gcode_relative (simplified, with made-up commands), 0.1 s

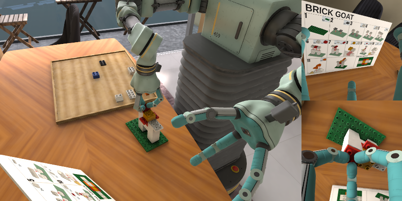R 472 55 862, 0 0 -100, -8 100 0, 10, tips 0 -13 132, 11 7 132, -11 7 132. L 539 399 1049, 92 -2 -39, 30 -57 76, 142, tips 0 82 147, 71 -41 147, -71 -41 147. Base. Camera 718 524 1345, -38 -66 -65, -88 47 4

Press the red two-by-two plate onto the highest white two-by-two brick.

T1 G91 G1 X0.0 Y0.1 Z-1.9 A0.0 B0.0 C0.0 S12.1
T2 G91 G1 X-0.4 Y0.0 Z0.2
